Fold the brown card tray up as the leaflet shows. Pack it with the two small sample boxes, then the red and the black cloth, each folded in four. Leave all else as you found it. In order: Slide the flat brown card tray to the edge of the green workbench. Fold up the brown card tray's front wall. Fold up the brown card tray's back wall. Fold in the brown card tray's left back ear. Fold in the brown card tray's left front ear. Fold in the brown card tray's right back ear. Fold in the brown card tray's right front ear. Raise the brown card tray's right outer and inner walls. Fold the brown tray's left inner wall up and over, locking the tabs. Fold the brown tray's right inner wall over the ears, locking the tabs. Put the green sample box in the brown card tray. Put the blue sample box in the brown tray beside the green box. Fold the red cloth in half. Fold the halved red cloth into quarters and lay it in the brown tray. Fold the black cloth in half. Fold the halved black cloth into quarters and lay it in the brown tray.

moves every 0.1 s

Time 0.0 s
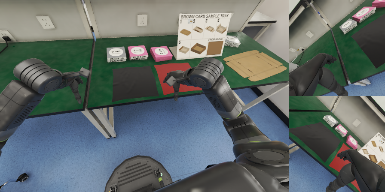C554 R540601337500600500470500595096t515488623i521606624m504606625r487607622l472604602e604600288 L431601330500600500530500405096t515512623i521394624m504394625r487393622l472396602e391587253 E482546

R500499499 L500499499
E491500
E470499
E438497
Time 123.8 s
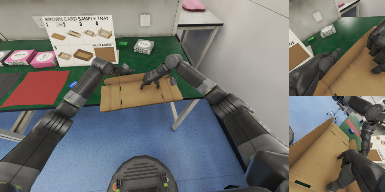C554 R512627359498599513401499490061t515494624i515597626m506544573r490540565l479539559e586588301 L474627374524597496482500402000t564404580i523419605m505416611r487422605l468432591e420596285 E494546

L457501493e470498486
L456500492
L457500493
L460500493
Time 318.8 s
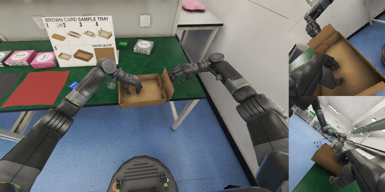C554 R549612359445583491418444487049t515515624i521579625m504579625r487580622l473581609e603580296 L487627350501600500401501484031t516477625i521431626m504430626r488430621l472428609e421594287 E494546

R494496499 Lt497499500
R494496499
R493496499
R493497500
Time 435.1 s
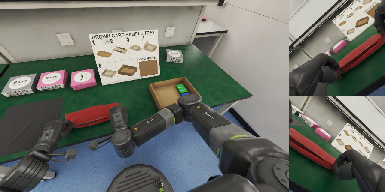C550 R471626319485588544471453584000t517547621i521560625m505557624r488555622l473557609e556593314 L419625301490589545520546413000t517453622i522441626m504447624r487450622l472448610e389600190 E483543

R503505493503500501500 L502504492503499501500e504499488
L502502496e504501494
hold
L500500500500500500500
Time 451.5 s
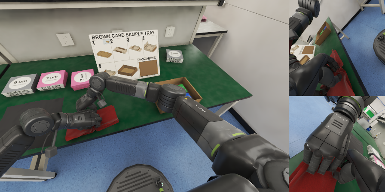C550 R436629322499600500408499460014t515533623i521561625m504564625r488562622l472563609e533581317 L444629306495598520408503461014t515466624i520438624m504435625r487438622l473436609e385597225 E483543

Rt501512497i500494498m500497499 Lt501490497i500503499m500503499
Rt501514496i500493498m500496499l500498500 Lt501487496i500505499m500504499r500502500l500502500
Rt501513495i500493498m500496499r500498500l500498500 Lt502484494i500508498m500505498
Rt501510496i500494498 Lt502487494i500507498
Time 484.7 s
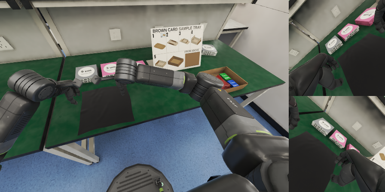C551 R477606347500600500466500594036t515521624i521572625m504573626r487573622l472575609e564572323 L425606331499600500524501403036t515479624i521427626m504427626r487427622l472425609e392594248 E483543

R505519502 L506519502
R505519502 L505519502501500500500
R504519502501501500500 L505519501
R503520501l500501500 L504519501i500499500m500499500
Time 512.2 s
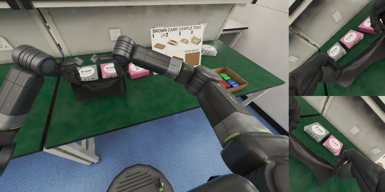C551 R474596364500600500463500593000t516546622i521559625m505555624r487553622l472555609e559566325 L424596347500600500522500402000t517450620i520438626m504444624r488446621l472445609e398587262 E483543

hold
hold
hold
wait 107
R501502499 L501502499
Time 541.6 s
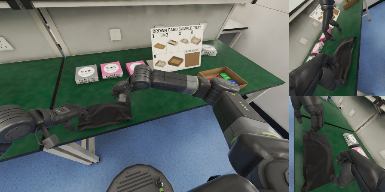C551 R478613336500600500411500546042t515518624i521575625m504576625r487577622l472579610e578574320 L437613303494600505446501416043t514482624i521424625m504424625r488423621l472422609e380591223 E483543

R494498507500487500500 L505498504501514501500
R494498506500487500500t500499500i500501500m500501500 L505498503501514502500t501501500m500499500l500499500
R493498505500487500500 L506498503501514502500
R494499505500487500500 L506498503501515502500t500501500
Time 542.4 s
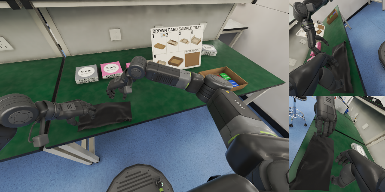C551 R472613340500600499401500511045t515517624i521577625m504577625r487578622l472579610e572573322 L441613307493599511418500442045t515483624i521423625m504423625r488423621l472420609e381590230 E483543

R487500500500487500500 L510500505503514501500
R485501499500487501500 L512500505503514500500t500501500i500499500m500499500r500499500
R483501497500487501500e479499503 L513501506503514500500
R482502496500487501500t500499500i500501500m500501500r500501500l500501500 L513502507503514500500
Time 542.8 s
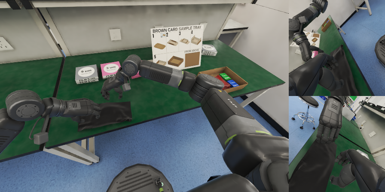C551 R466614340499600499400499493046t515516624i521577625m504578625r487578621l472580610e565573323 L445613309495599515409502459046t515484624i521422625m504422625r487422621l472420609e383591234 E483543

R481502495501487500500 L515503507503514500500
R481504493501488500500 L517504507503514501500m500499500l500499500
R480507491500491500500 L520507507502511501500
R481510491500494500500 L522510506501507500500
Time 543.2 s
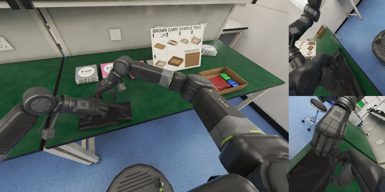C551 R457616337499600499402499479047t514516624i521578625m504578625r487578621l472580610e556574323 L452616312497598519403502475047t515484624i521422625m504422625r487422621l472420610e387593240 E483543

R483512491 L521512505501504500500
R486511493 L517512503
R492507495 L511507501
hold
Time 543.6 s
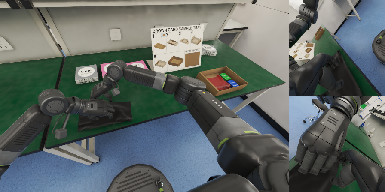C551 R453620335500600500403500477047t514516624i521578625m504578625r487579621l472580610e550576322 L458620314498598520403502478047t515484624i521422625m504422625r487422621l472419610e391596243 E483543

hold
hold
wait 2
R501500499 L500500500
R501502497 L500502499
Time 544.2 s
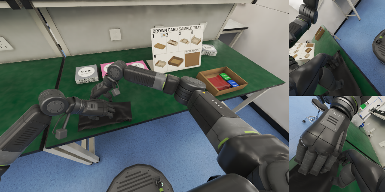C551 R453620335499600500403499477047t514516624i521578625m504578625r487579621l472580610e550576322 L458620314498598520403502478047t515484624i521422625m504422625r487422621l472419610e391596243 E483543

R502503495 L501504499
R502504495 L501505499
R501504496500500501500 L501505499
R501505497 L501505499
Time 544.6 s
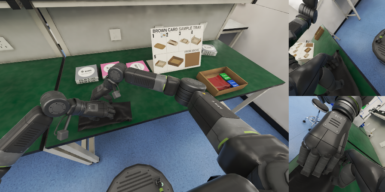C551 R453622333499600500403499477047t514516624i521578625m504578625r487579621l472580610e551577321 L458623314498598520403502478047t515484624i521422625m504422625r487422621l472419610e391597242 E483543

R501505497 L501504499
R502505497 L501504499
R501505498 L501505499
R501505499 L500505499
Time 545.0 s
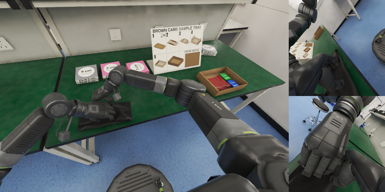C551 R453625333499600500403499477047t514516624i521578625m504578625r487579621l472580610e551579321 L458625313498598520403502478047t515484624i521422625m504422625r487422621l472419610e392598242 E483543

R500505499 L500505499
R501505499 L501504499
R501505499 L501505498
R501505500 L501504499
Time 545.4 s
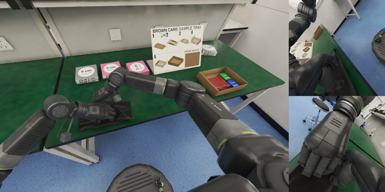C551 R453627332499600500403499477047t514516624i521578625m504578625r487579621l472580610e551580320 L458627313498598520403502478047t515484624i521422625m504422625r487422621l472419610e392599241 E483543

R501503500 L500503499500499500500
L501500499
hold
hold
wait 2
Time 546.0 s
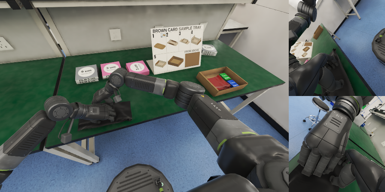C551 R453628333499600500403499477047t514516624i521578625m504578625r487579621l472580610e551580320 L458628313498598520403502477047t515484624i521422625m504422625r487422621l472419610e392599240 E483543

hold
R501500499 L501500500
R501502499 L501502500
R501503499 L501503500
R501504500 L501504500
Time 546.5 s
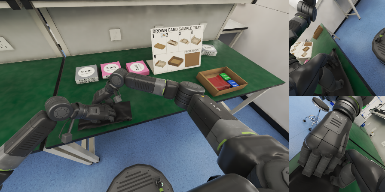C551 R453628333499600500403499477047t514516624i521578625m504578625r487579621l472580610e551581320 L458628313498598520403502477047t515484624i521422625m504422625r487422621l472419610e392599240 E483543

Rt501500501 L500504501
hold
hold
L500503500i500499501
R501504499t501499500
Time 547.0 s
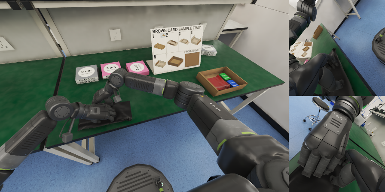C550 R453628333499600500403499477047t515516624i521578625m504578625r487579621l472580610e550581321 L457628314498598520403502477047t515485624i521423625m504422625r487422621l472419610e392599241 E483543

Rt501500500r500498500l500499500 Lr500502500l500502500
R501503499t501505500i500498501m500499500r500494500l500495500 Lt500494500i500502500m500502500r500506500l500506500
Rt501510499i500495500m500497500r500495500 Lt500489499i500505499m500503499
Rt501514498i500493499m500496499 Lt500487499i500506499m500504499
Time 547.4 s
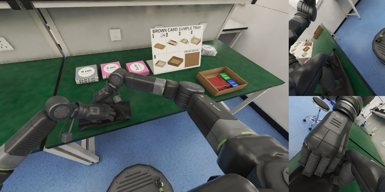C550 R453628333499600500403499477040t515520624i521575625m504576625r487574622l472576610e550581321 L457628314498598520403503477040t515479624i521425625m504424625r488427621l472425610e392599241 E483543

Rt501514498i500493499m500496499r500497500l501497500 Lt501488498i500507499m500504499r500503500l500503500
Rt500508499m500496500r500496500l501496500 L500502499t501494499m500503500r500503500l500503500
Rt500502500i500499500 Lt501499500m500502500r500503500l500503500
Rt500497501i500501500m500499500r500499500l500499500 L500502499t500503501i500501501r500501500l500501500
Rt500494502i500502501m500500501r500502500l500501500 L500503499t500505502i500500501m500500501r500498500l500498500
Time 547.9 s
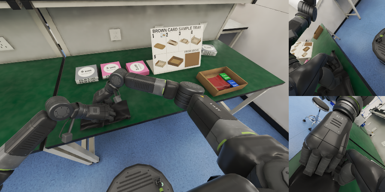C551 R453629333499600500403499477026t515530623i521570624m504572625r487570621l473572610e551581320 L458628314498598520403503477028t515472623i521429625m504427624r488430621l472428610e392599240 E483543

R501502499t500492502i500502501r500503500l500503500 Lt500507502i500498501r500497500l500497500
R501503499t500493502i500500501m500499501r500501500l500501500 Lt500504501i500499501m500501501r500499500l500499500
Rt500494501 Lt500505501m500502500
Rt500496501i500498500m500498500r500498500l500499500 Lt500503501i500501500m500503500r500502500l500502500
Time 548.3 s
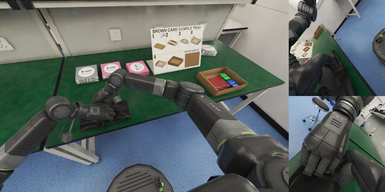C550 R452628333498600500403498477029t515527624i521571626m504571626r487572622l473574610e550581320 L458628314498598520403503477030t515475624i521430626m504429625r488429621l472426610e392600241 E483543

Rt500502500i500498499r500494500l500494500 Lt500497500i500502500m500501500r500506500l500506500
Rt500507499i500496499m500498499 Lt501492498i500505499m500502499
Rt501512498i500493499m500497499r500496500l500495500 Lt501487497i500508498m500503499r500504500l501504500
Rt501513497i500493499m500496499r500498500 Lr500502500l501502500
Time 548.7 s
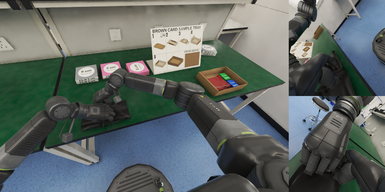C551 R453629333499600500403499477016t515535622i521565624m504568624r487566622l473568610e550581320 L458629314498598520403503477017t516465622i520435624m504432625r488434621l472432610e392600241 E483543

Rt501508498r500498500l500498500 L499502499
R501502499t500501500i500499500m500498500r500497500l500497500 L499502499t500500501i500501500m500501500r500502500l500502500
Rt500496502r500497500 Lt500503501i500499501
R502502499t499494502i500501501r500497500l500497500 L500503499t500505501r500502500l500502500
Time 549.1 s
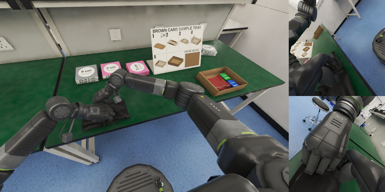C551 R453629333498600500403498477010t516538622i521562624m504566624r487563622l472565610e551581320 L458629314498598520403503477014t516464622i520437624m504433624r488437621l473434610e392600240 E483543

Ri500502501m500500501 Lt500505501l500502500
Rt499494502 Li501498501r500501500
Rr500499500 Lt500504501
Rl500499500
Rt500495501r500499500 Lt500504501i500497501
hold
Lt500499501i500499501
R502504500t500494502i500502501r500503500l500503500 Lt500497499i500501500m500501500
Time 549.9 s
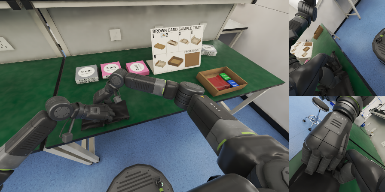C550 R453629333498600500403498477014t515535623i521563625m504565625r487560622l472562610e551581320 L458629314498598520403503477017t515467623i521437624m504433624r488438621l473436610e392600241 E483543

Ri500501501m500499501r500505500l500505500 Lt501492498i500503500m500503500
Rt499493502 Lt501487496i500506499m500504499r500501500
R502504499t499496501m501500500r500499500l500499500 Lt502483494i500509498m500505499l500501500
Rt500504499i500496499m500499499r500494500l500494500 Li500508498m500504499r500502500l500502500
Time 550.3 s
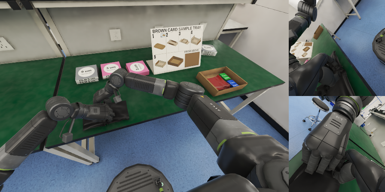C550 R452628333498600500403498477015t515534623i521563625m504564625r487564622l472566610e550581320 L458629314498598520403503477003t516457620i520440624m504437624r488438621l473436610e392600241 E483543

R502503499t501509498i500494498m500497499 Lt501492497r500502500
Rt501510497i500494498 L499504499t500496499i500505499r500502500l500502500
Rt501513496i500493498m500496499 Lt501494498i500506499m500503500r500502500
R501502499t501510496i499494498m500497499
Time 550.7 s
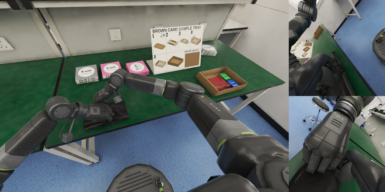C551 R453629333498600500403498477002t516543621i521558624m504561624r487559622l472561610e551581320 L458629314499598520403503477002t516457621i521441624m504438624r488441621l473439610e392600241 E483543

R501503500t501508497r500499500l500499500 Ll500501500
Rt501505498i500495499m500498500 L499504499t500496499i500505499r500501500l500502500
Rt500503499i500497499m500499500r500499500 Lt500498500i500504499m500501499
Rt500502500i500497500r500499500l500499500 Lt500500501i500503500m500501500r500501500
R501504499t501506498i500495499m500498500 Lt500495498i500505498m500502499r500501500
Rt501507498 L499504499t500493497i500506498r500501500
Rt502515494i499491497m500495499r500499500l500499500 Lt501486494i500509497m500505498r500501500l500501500
R502503499 L499503499t502483492i500511496
Rt502521490i499487495m501494498r500498500l500499500 Lt502479490i500514495m501506498
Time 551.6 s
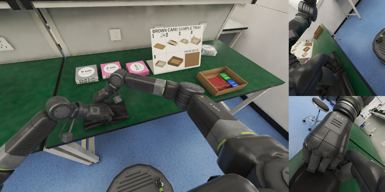C550 R453629333498600500403498477001t516543622i520558624m504559624r487556622l472558610e551581320 L458629314498598520403503477001t516456621i521441624m504441624r488443621l473442610e392600241 E483543

Rt503522489i500486494m501494497l500499500 Lt502479490
Rt503523488i500485494m500493497 L500504499i499515495m501506498r500501500
Rl501499500 L500504498t502479489l500501500
Lt502478489i498516494m500507497r500502500
Ri499484494r500499500
Rl500499500 Ll500501500
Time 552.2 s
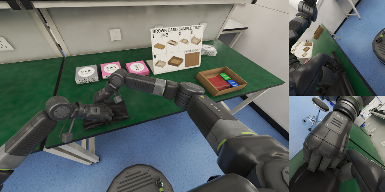C550 R453629333498600500403498477000t516543622i522558625m503558624r487554622l473557610e551581320 L458629314498598520403503477000t516456621i520441625m504442624r487444622l473443609e392600241 E483543

Li500517494
hold
Rt502524488
Lt503477488m500507497
Rm501493497 Lr500502500l500501500
Rr500499500
Li500518493
hold
R501504499
L500504498
R501501499 L500502498
R501499499 L500499498
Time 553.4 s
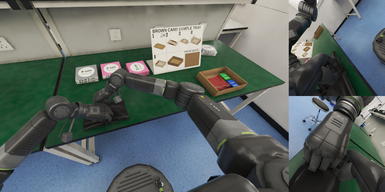C551 R453628333498600500403498477000t517543622i522558625m504558624r487553622l473556610e551581320 L458628314498598520403503477000t517456622i522441625m504443624r487446622l473444609e392599241 E483543

R501494499i498483493l500499500 L500494498
R501490499 L500490498
R501486500 L501486499t501480490i498516494m501505498
R501486500 L501486499t500487495i498512496m500503499
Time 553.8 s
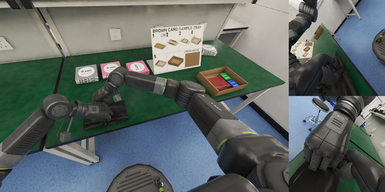C551 R453626332499600500403499477000t517544622i522558625m504558624r487553622l472555610e551580320 L458625314498598520403503477000t517456622i522441625m504443624r487446622l473444609e392598241 E483543

R501486500 L501486500t499493498i499509498m500502500
R500486499 L501486500
R500486499 L501486499t500491497i500509497r500502499l500501500
R500486499 L501487499m500503499
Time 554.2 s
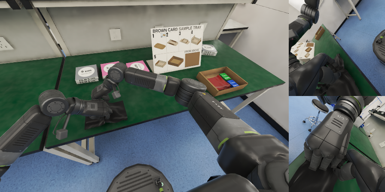C551 R453620332499600500403499477000t517544622i522558625m504558624r487553622l472555610e551577321 L458620314498598520403503477000t517457623i521442626m504443625r487446622l473445609e391596243 E483543

R501487499 L501487499i499509497l500501500
R501487500 L501487500
R501489500 L501489500l500501500
R501491500 L501491500t500490496
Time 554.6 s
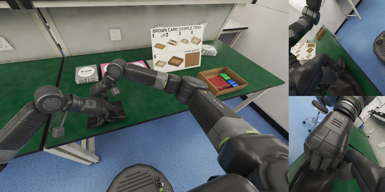C551 R453616333499600500403499477000t517544622i522558625m504558624r487553622l472555610e551575322 L458616314498598520403502477000t516457623i520442626m504443625r487447622l472446610e391595245 E483543

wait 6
R501499499
hold
hold
Lr500501500
hold
hold
hold
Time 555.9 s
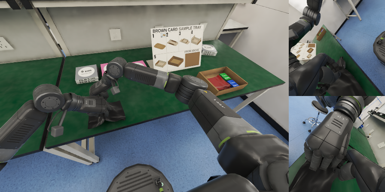C551 R453615332499600500403499477000t517544622i522558625m504558624r487553622l472555610e551575322 L458614314498598520403503477000t516457623i520442626m504443625r487447622l473446609e391594245 E483543

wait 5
R501496499 L500495499
R501491499 L500491499
R501485499 L501486499
R501482499 L501483500
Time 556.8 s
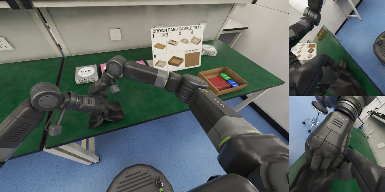C551 R453612332499600500403499477000t517544622i522558625m504558624r487553622l472555610e551574323 L457612314498598520403502477000t516457623i520442626m504443625r487447622l473446609e390593246 E483543

R501481499 L501480500
R500480500 L501480500
R500480499 L501481499
R500480499e498487503 L501480499
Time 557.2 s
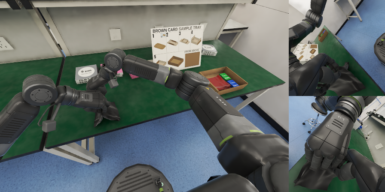C551 R453605332499600500403499477000t517544622i522558625m504558624r487553622l472555610e551570323 L458605314498598520403503477000t516457623i520442626m504443625r487447622l473446609e390590249 E483543

R501480499 L501480499
R502480500 L501480500
R501480500 L501481500
R501480499 L501480500
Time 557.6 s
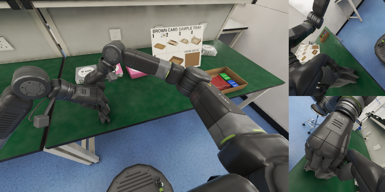C551 R453598332499600500403499477000t517544622i522558625m504558624r487553622l472555610e550566325 L457597314498598520403503477000t516457623i520442626m504443625r487447622l473446609e390587252 E483543

R500480499 L501480499
R501480499 L501480499
R501480499 L501480499
R501480500 L501480500
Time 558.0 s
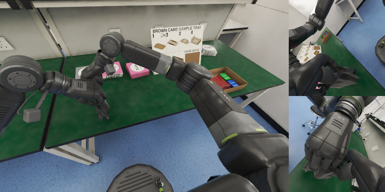C551 R453590332499600500403499477000t517544622i522558625m504558624r487553622l472555610e550562325 L458590314498598520403503477000t516457623i520442626m504443625r487448622l473446609e390584255 E483543

R501480500 L501480500
R501481499 L501481500
R501483499 L500484499
R501488499 L501488499
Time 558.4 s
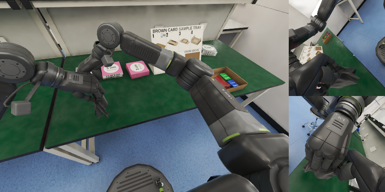C551 R453583332499600500403499477000t517544622i522558625m504558624r487553622l472555610e549559325 L457583314498598520403503477000t516457623i520442626m504443625r487448622l473446609e390580258 E483543

hold
R500496499 L501496500
hold
hold
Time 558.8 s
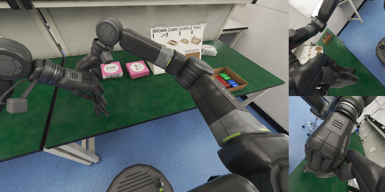C551 R453581332499600500403499477000t517544622i522558625m504558624r487553622l472555610e548558325 L457581314498598520403503477000t516457623i520442626m504443625r487448622l473446609e390579259 E483543

hold
hold
hold
L501500499
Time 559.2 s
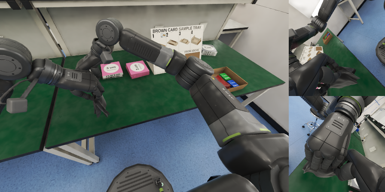C551 R453581332499600500403499477000t517544622i522558625m504558624r487553622l472555610e548558325 L457581314498598520403503477000t516457623i520442626m504443625r487448622l473446609e390579259 E483543

hold
hold
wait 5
B500497500
B500492501
